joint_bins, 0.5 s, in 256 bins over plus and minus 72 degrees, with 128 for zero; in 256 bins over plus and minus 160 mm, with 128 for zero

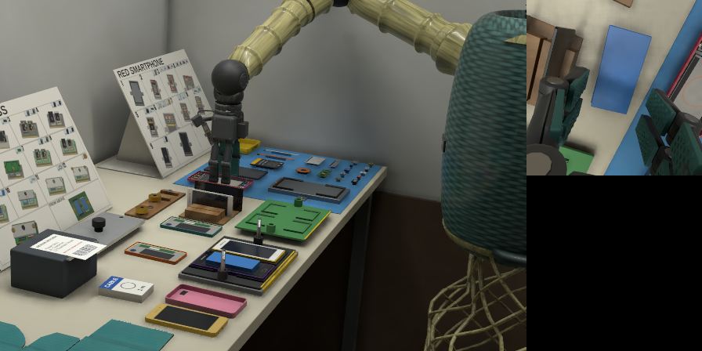R joints 114 37 54 110 102 64 -108, 694 -127 869, 0 0 -100, -12 -99 0, 60. Torso joints 595. Base. Camera 372 1862 1494, 11 -95 -30, -99 -13 7

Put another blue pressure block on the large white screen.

126 128 127 128 127 127 126 124 128 128 128 128
